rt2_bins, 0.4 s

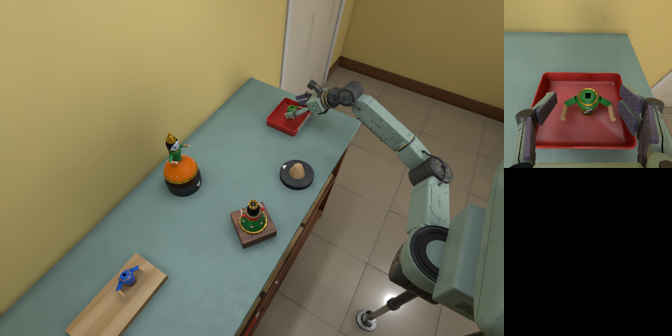R 777 -457 61, 78 -1 -62, -1 -100 1, 92. Base. Camera 444 407 865, 31 -52 -80, -85 -52 0

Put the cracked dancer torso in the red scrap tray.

0 98 129 180 128 128 128 0 128 128 128
